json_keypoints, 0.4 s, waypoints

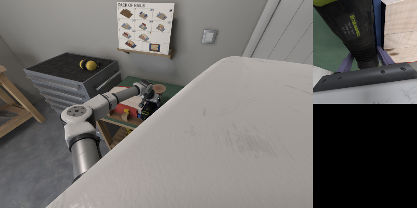R 639 -562 89, 11 -41 -91, 96 27 -1, 70. Base. Head -52 42. Camera 221 -66 667, 46 -59 -67, -79 -62 0
{"arm": {"points": [625.4, -512.9, 197.9, 595.6, -574.2, 89.5, 682.0, -549.6, 89.0]}, "base": [0.0, 0.0, 0.000], "head": [-0.907, 0.733]}

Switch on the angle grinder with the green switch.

{"arm": {"points": [618.5, -472.1, 255.7, 585.2, -533.4, 148.2, 673.0, -514.5, 147.7]}, "base": [0.0, -0.1, 0.000]}
